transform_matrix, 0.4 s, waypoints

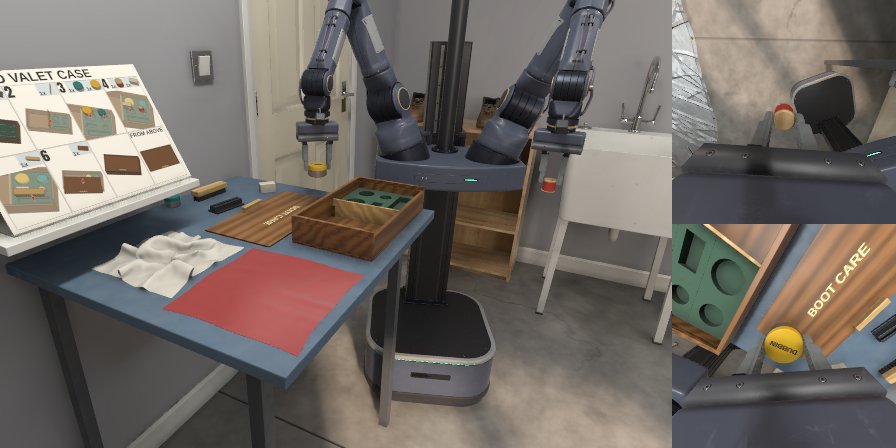R 299 -393 122, -1 0 -100, 33 -94 0, 53. L 373 215 132, 0 0 -100, -43 -90 0, 30. Base. Camera 1495 -207 451, -92 -10 -39, -11 99 1
right matrix: 0.944 0.329 -0.006 0.299 0.329 -0.944 -0.002 -0.393 -0.007 0.000 -1.000 0.122; gripper: 0.053
left matrix: 0.905 -0.426 0.003 0.373 -0.426 -0.905 0.000 0.215 0.003 -0.001 -1.000 0.132; gripper: 0.030
base: 0.000 0.000 0.000

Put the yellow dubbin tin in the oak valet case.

right matrix: 0.945 0.328 -0.004 0.356 0.328 -0.945 0.004 -0.285 -0.002 -0.005 -1.000 0.110; gripper: 0.043
left matrix: 0.905 -0.426 0.003 0.373 -0.426 -0.905 -0.001 0.216 0.004 0.000 -1.000 0.132; gripper: 0.000
